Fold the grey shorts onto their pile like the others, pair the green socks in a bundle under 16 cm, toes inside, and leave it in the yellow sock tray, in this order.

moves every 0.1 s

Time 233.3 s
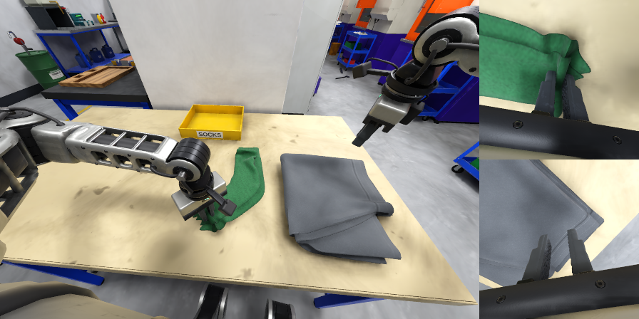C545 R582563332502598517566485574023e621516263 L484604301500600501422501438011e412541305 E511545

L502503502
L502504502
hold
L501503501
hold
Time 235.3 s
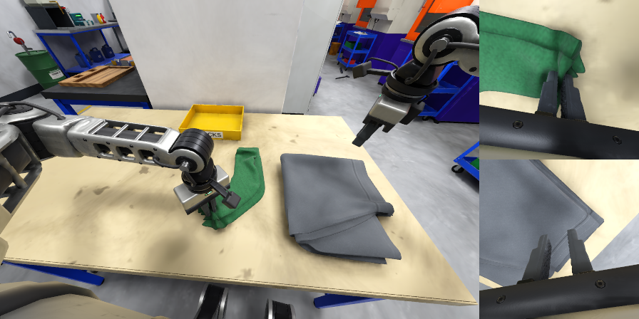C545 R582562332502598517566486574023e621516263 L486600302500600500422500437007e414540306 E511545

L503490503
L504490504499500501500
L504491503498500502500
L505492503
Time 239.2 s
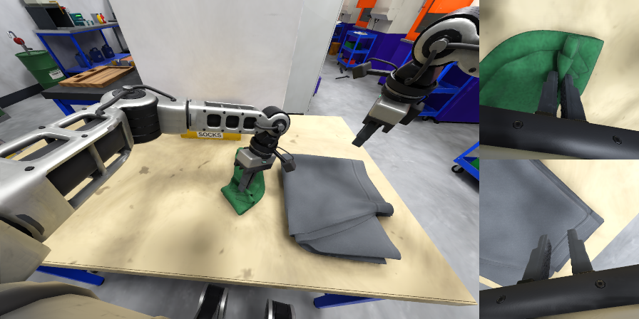C545 R582563332502598517566486574023e622516263 L508600320467591473429458443006e457537317 E511545

L500498500500500500515
L501496500500500500517
L502494501
L503492502501500500500e502490500
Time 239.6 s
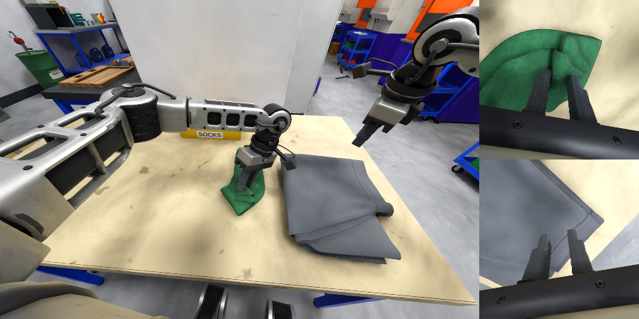C545 R582563332502598517566486574023e622516263 L508598320467591473429458443023e457536317 E511545

L505489503
L506488504501500499505
L504489504
L502489504501499499500
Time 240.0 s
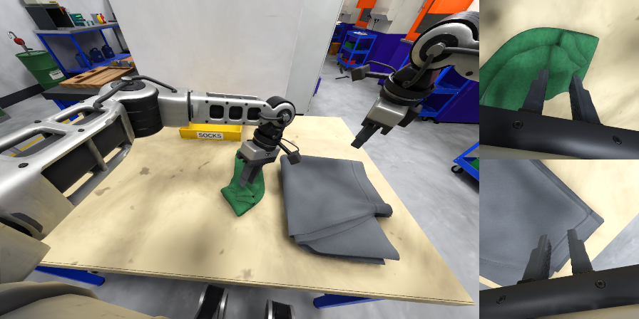C545 R582564332502598517566486574023e622516263 L510595321468591474429459443028e459534317 E511545

L501488504501498497500
L499488505502496496503
L497489506502495496500
L496489507502495496500
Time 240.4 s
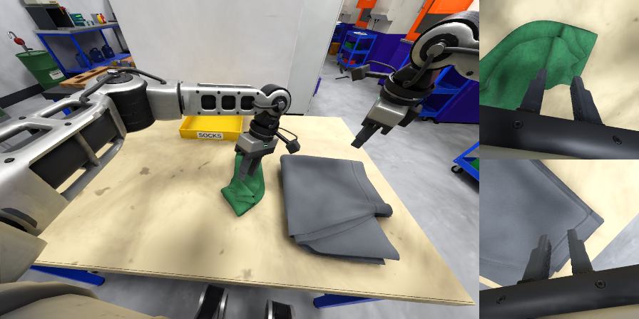C545 R582564332502598517566486574023e622516263 L510589324475594475431465437031e455531318 E511545

L496489508502496496500
L495489508502496496504
L495489509502495496500
L494490510502495496500
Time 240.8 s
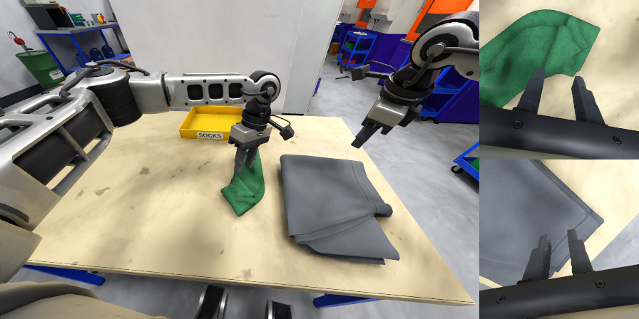C545 R582564332502598517566486574023e622516263 L508584328482596477433471432035e450529318 E511545

L495492510502495497500
L495493510502495497504
L496494511502496496500
L496495511502496496500
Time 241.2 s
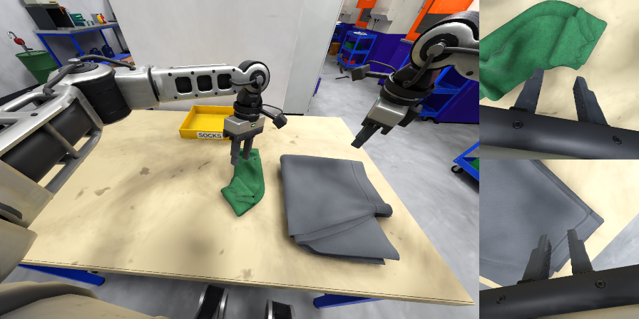C545 R582564332502598517566486574023e622516263 L506581332489597479436477426039e445527317 E511545

L497498511502495496500
L498499511502493497500
L499500511502492497500
L499500511502492498503
